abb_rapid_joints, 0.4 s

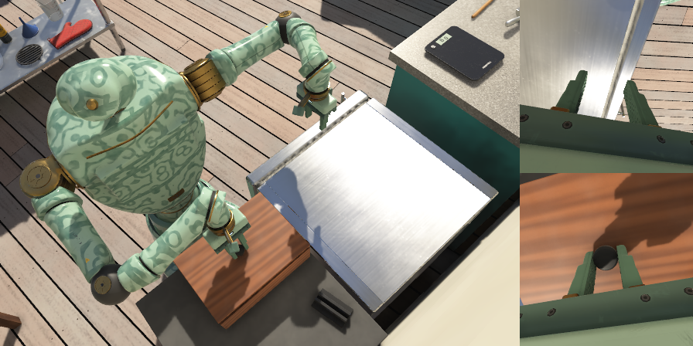R joints 87 7 -79 101 109 -126 133, 457 38 131, 28 1 -96, 2 -100 0, 29. L joints 139 96 -110 125 153 -141 -4, 322 440 213, 0 0 -100, -100 -1 0, 50. Torso joints 304. Base. Camera 827 -47 1177, -43 23 -87, 62 77 -10
T_ROB_R: MoveAbsJ [87.4,6.5,-79.0,101.0,109.0,-126.5,133.1], vmax, fine, tool0;
T_ROB_R: g_MoveTo 28.9;
T_ROB_L: MoveAbsJ [139.5,96.1,-110.0,125.0,153.2,-140.5,-3.9], vmax, fine, tool0;
T_ROB_L: g_MoveTo 50.2;
Set_torso [304.5];
Set_base [0.0,0.0,0.0];

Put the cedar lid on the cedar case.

T_ROB_R: MoveAbsJ [86.5,6.7,-78.9,100.9,108.0,-125.8,132.5], vmax, fine, tool0;
T_ROB_R: g_MoveTo 19.1;
T_ROB_L: MoveAbsJ [139.5,96.2,-110.0,125.0,153.2,-140.6,-3.9], vmax, fine, tool0;
Set_base [0.2,0.0,0.0];
